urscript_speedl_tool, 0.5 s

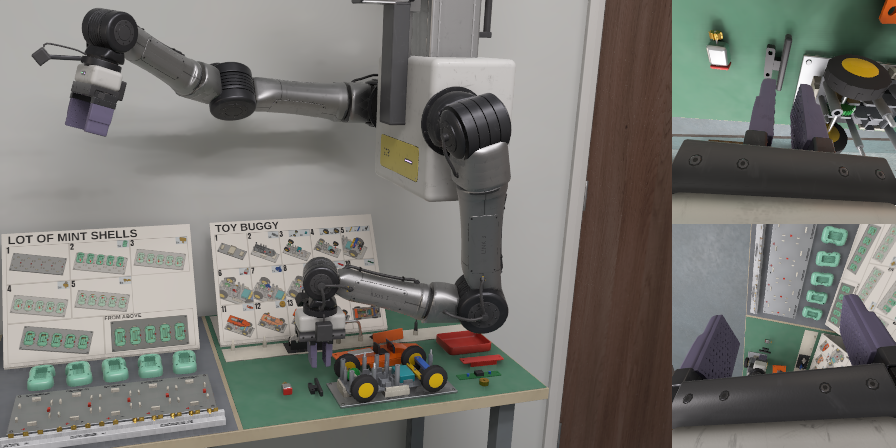R -445 163 1299, -24 95 -19, -61 0 80, 94. L -21 642 1366, 0 100 0, 97 0 23, 18. Base. Camera 1496, 1 25 97, 100 -2 0

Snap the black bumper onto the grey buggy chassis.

speedl(in_tool([0.000, 0.000, 0.000, 0.00, 0.00, 0.00]), a=5) # right
rq_move(0) # right
speedl(in_tool([0.000, -0.001, 0.037, 0.00, 0.00, 0.00]), a=5) # left
rq_move(207) # left
set_base([0.000, 0.000, 0.000])
